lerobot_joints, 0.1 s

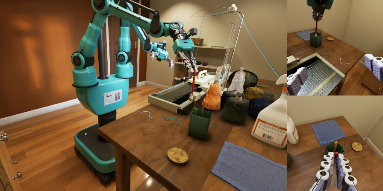R joints -25 29 110 -45 66 -109, 718 -44 989, 63 -42 -65, -58 -81 -4, 6. L joints 26 1 143 71 79 115, 451 121 970, 58 -75 -33, -66 -66 35, 116. Torso joints 15. Camera 948 -625 1095, -60 71 -36, 75 66 4
{"right_j1.pos": -24.6, "right_j2.pos": 28.8, "right_j3.pos": 110.4, "right_j4.pos": -44.6, "right_j5.pos": 66.4, "right_j6.pos": -108.9, "right_grip.pos": 5, "left_j1.pos": 26.0, "left_j2.pos": 0.8, "left_j3.pos": 142.8, "left_j4.pos": 70.7, "left_j5.pos": 79.1, "left_j6.pos": 115.3, "left_grip.pos": 100, "t1.pos": 15.2}

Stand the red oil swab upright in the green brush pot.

{"right_j1.pos": -24.9, "right_j2.pos": 29.8, "right_j3.pos": 109.9, "right_j4.pos": -45.6, "right_j5.pos": 67.6, "right_j6.pos": -109.9, "right_grip.pos": 0, "left_j1.pos": 26.1, "left_j2.pos": 0.8, "left_j3.pos": 142.8, "left_j4.pos": 70.7, "left_j5.pos": 79.2, "left_j6.pos": 115.3, "left_grip.pos": 100, "t1.pos": 15.2}
